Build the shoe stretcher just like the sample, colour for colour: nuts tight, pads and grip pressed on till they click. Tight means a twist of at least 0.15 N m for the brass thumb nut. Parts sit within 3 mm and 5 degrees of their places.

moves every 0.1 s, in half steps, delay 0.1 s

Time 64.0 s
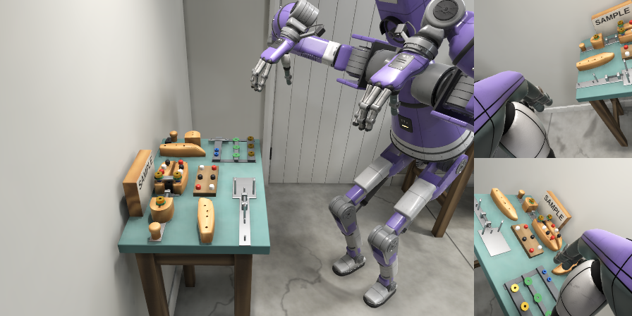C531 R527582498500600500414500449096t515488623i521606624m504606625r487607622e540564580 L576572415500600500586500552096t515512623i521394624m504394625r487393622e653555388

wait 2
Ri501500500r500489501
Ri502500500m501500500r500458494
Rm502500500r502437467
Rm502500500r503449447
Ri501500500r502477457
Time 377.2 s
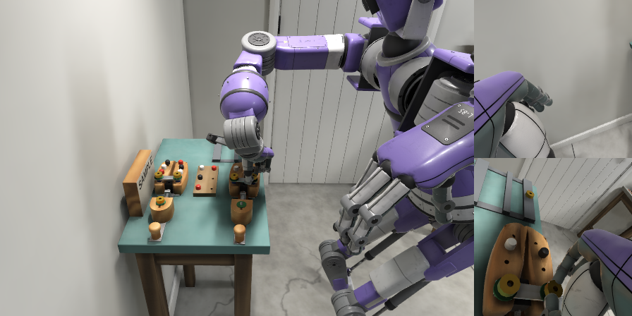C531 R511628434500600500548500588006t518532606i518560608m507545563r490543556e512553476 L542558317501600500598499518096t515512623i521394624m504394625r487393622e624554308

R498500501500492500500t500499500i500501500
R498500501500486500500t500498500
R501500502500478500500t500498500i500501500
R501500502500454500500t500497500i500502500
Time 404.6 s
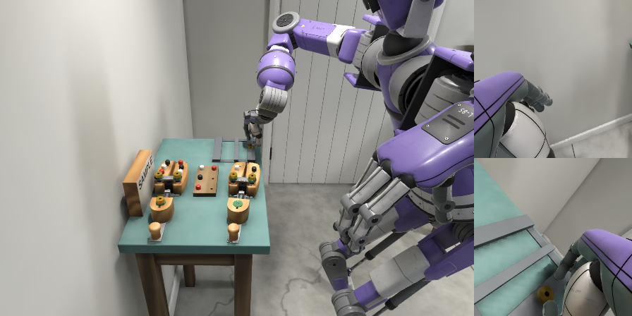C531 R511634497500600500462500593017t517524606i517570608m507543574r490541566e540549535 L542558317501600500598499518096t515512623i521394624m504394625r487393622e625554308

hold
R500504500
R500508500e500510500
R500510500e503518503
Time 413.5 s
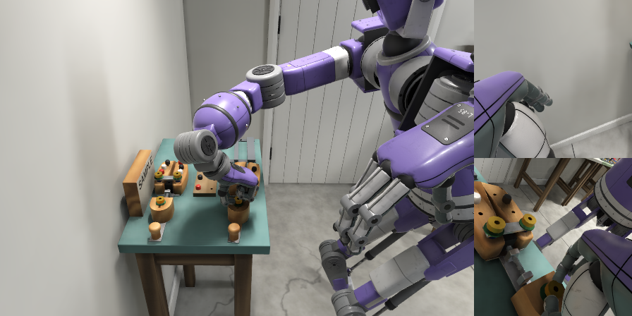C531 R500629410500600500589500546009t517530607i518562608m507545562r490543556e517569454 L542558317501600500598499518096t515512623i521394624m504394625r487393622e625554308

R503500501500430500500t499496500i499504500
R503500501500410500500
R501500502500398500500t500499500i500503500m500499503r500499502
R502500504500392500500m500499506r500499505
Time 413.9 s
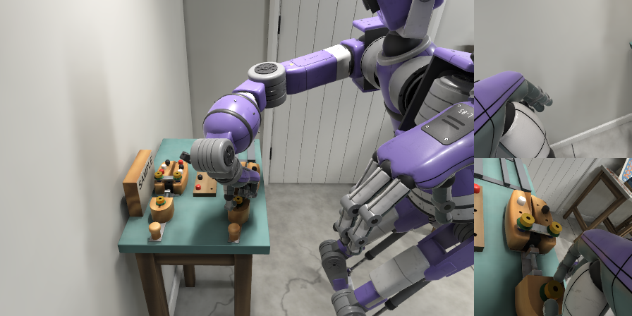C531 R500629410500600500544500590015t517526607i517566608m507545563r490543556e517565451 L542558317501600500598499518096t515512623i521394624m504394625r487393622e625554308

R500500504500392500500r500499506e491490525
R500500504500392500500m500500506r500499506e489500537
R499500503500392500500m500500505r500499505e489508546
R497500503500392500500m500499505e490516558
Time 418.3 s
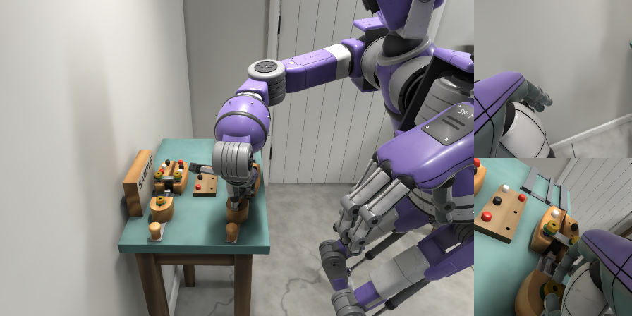C531 R500629410500600500545500589006t518532606i519560608m507544563r490543556e517566451 L542558317501600500598499518096t515512623i521394624m504394625r487393622e625554308

R500500500500608500500
R499500498498608501500
R498500501498610501500
R498500501498610501500
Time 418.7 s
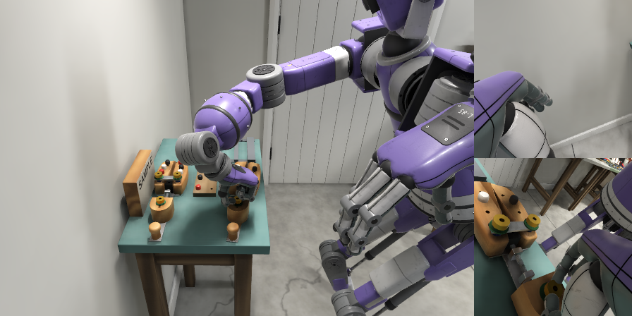C531 R500629410500600501595500530006t518532606i519561608m507544563r490543556e516569457 L542558317501600500598499518096t515512623i521394624m504394625r487393622e625554308

R498500501498612501500
R497500499497602499500
R498498501497564499500
R500498500498526501500
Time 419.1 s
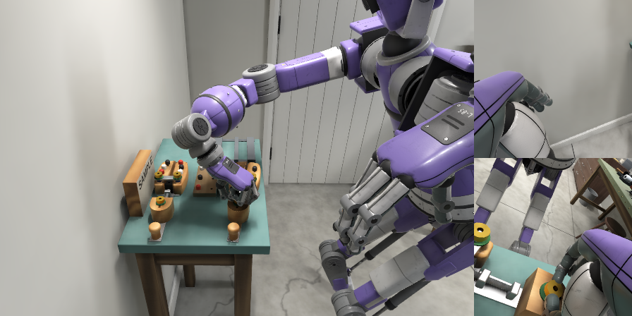C531 R499629410500600501593500462006t517532606i519561608m507544563r490543556e515573474 L542558317501600500598499517096t515512623i521394624m504394625r487393622e625554308

R499500498498504501500
hold
R500498500
Rt501507497i501492496
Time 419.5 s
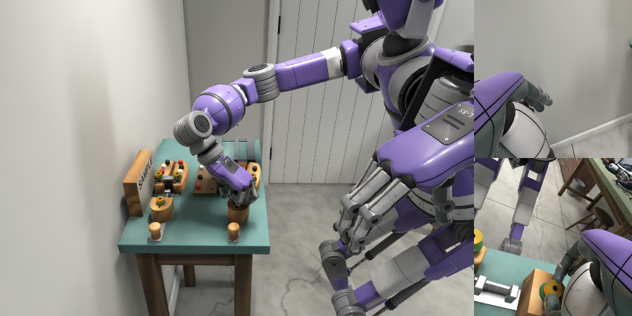C531 R499629410500600500592500461006t518532606i519561608m507544563r490543556e515573475 L542558317501600500598499518096t515512623i521394624m504394625r487393622e625554308

R500500500500496500500t500502499i500497499
R501500502500494500500t500499500i500501500
R501500502500486500500i500501500
R502502499500476500500t500498500i500501499
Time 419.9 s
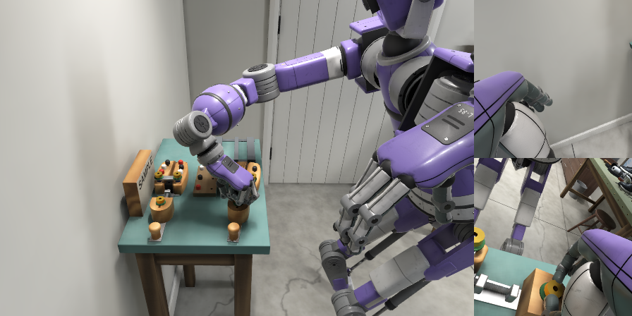C531 R499629410500600500594500466008t518531607i518562608m507544563r490543556e515573474 L542558317501600500598499518096t515512623i521394624m504394625r487393622e625554308

R502502499501454502500t500497500i500502499
R502500499501430502500t500496500i500504500
R502500499500410500500t500496499
R504500498500398500500t500499499m500499503r500499503
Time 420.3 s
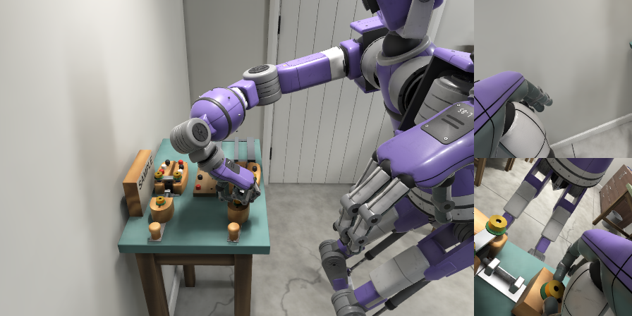C531 R500629410500600500599500512014t518527606i518566608m507544563r490543556e516571461 L542558317501600500598499518096t515512623i521394624m504394625r487393622e625554308

R504500500501394502500i499501500m500500506r500499505
R503498503501390502500m500499507r500499505
R502498504501390502500t499501501m499500506r500499506
R500500504501392502500m499500505r500499505
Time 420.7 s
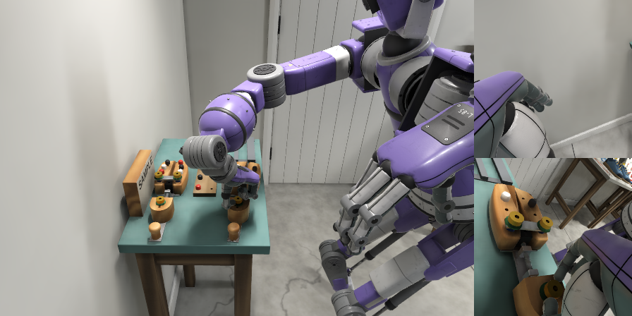C531 R500629410500600499560501580013t518527606i517567608m507543571r490541562e517566452 L542558317501600500598499518096t515512623i521394624m504394625r487393622e625554308

R500502504502394499500
R500500504502394499500m500500502e493492518
R499498503500392500500e491502534
R499500503500394500500e490508543
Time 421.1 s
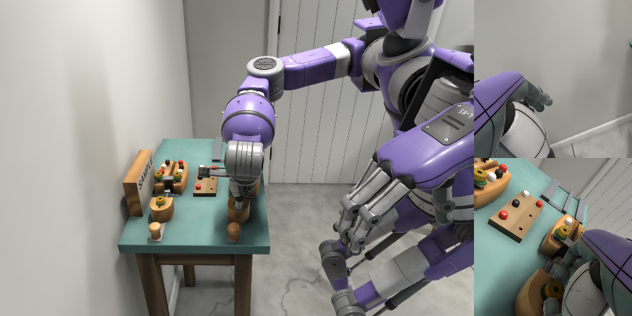C531 R500629411500600500485500599013t517527607i517567608m506543574r490540565e516564456 L542558317501600500598499518096t515512623i521394624m504394625r487393622e625554308

R499500503500392500500e491516556
R499500503500394500500e492516568
R496500502498394501500
R496500502500394500500e491470576
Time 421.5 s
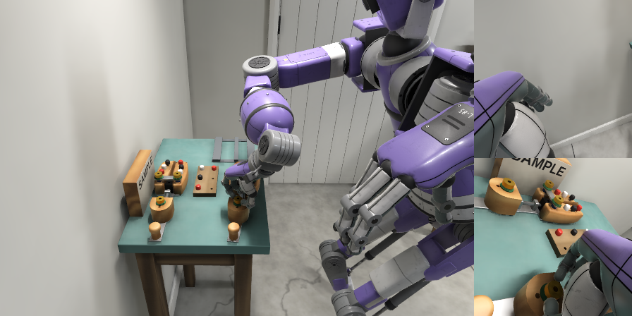C531 R500629411500600500419500558013t517527607i517567608m506543574r490540565e514565469 L542558317501600500598499518096t515512623i521394624m504394625r487393622e625554308

R496500502500392500500
R496500502500394500500
R496500500500394500500
R497500499499392498500
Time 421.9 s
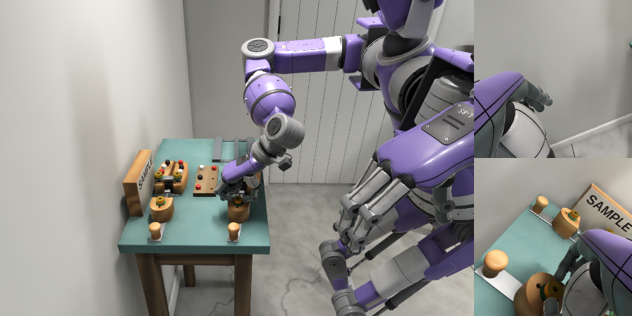C531 R499629411500600501402500482013t517527607i517567608m506543574r490540565e513557487 L542558317501600500598499518096t515512623i521394624m504394625r487393622e625554308

R497500499499394498500
R497500499497396499500e514454555
R497500497497406497500
R497500497498414496500
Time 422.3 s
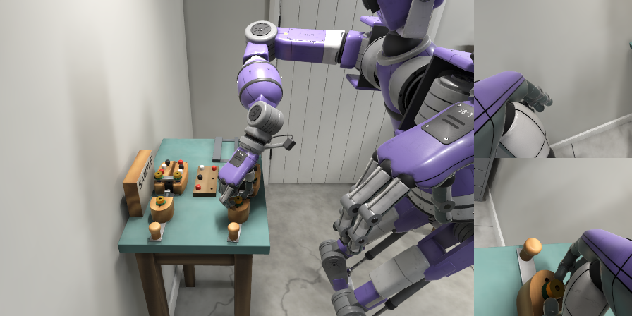C531 R499629411500600501441501419013t517527607i517567608m506543574r490540565e516547498 L542558317501600500598499518096t515512623i521394624m504394625r487393622e625554308

R497498497497432499500e501416456
R492496497498464501500
R493496499
hold
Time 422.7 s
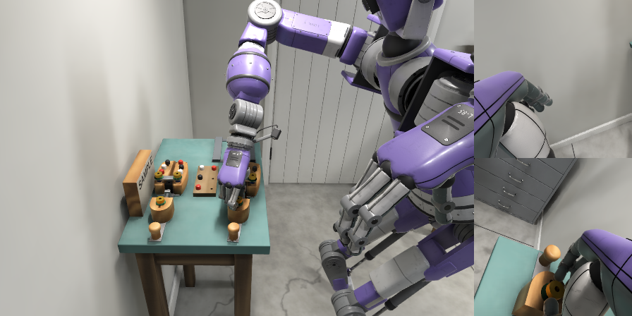C531 R499629410499600501469500405013t517527607i517567608m506543574r490540565e516535491 L542558317501600500598499518096t515512623i521394624m504394625r487393622e624554308

R498500501499502498500
hold
hold
Rt501504500i501495500
R501500502t501505500
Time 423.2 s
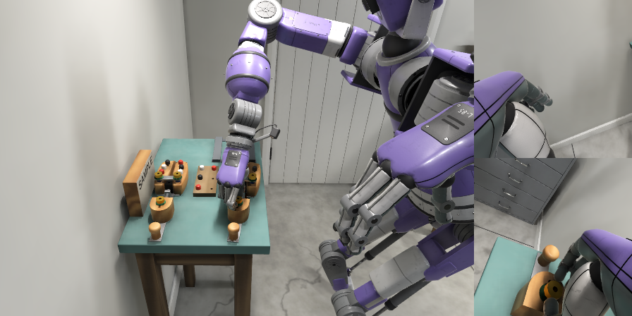C531 R498629411500600500469500405013t517528607i517567608m506543574r490540565e516535491 L542558317501600500598499518096t515512623i521394624m504394625r487393622e624554308

R501502502500502500500i500495500
R502502499500504500500t500498500i500495500
R502500499500508500500t500499499i500498499
R502500499500516500500t500504497i501495497m500500498r500500499
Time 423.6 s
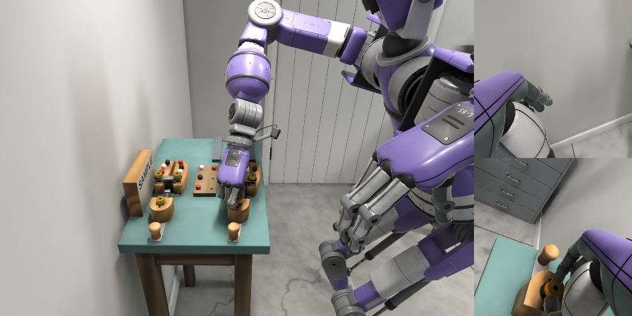C531 R499629411500600500467500406008t517529607i518562608m506543574r490540565e516537493 L542558317501600500598499518096t515512623i521394624m504394625r487393622e624554308

R503502501500534500500t501509496i502492495m500500497r500500497
R503502501500556500500t501510496i502490495m500500497
R500500500500582500500t502510496i502489495m500500497r500500497
R500498500501602502500m500500497r500500497e491560473
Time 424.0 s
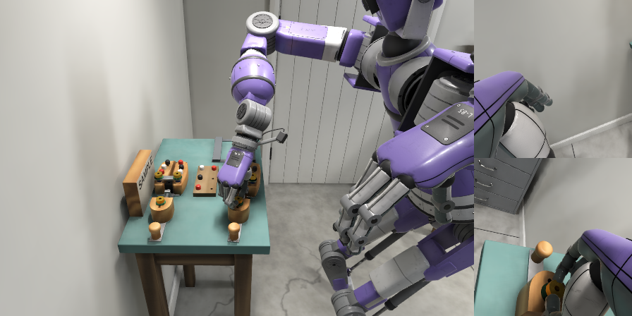C531 R499629411501600500439501421005t517532606i519561607m506543571r490541563e516550498 L542558317501600500598499518096t515512623i521394624m504394625r487393622e624554308

R500498500501610502500m500500497
R500500500501612502500m500500497r500501497
R502500499501612502500m500500497r500501497
R501500497501612502500
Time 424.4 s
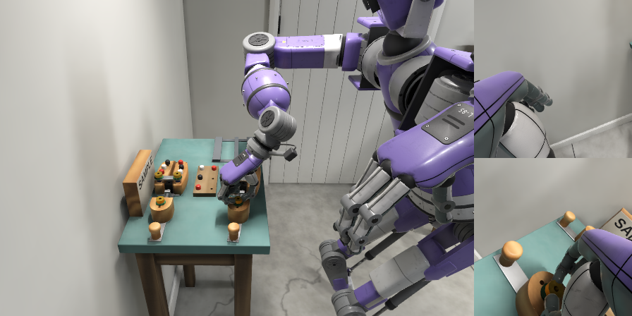C531 R499629411501600500401501489005t518532606i519560607m506543567r490541559e513560484 L542558317501600500598499518096t515512623i521394624m504394625r487393622e625554308

R501500497503612501500m500500497r500501498e501534404
R502500499502610499500
R502500499502612499500
R502500499502612499500m500501499r500501499e511512424
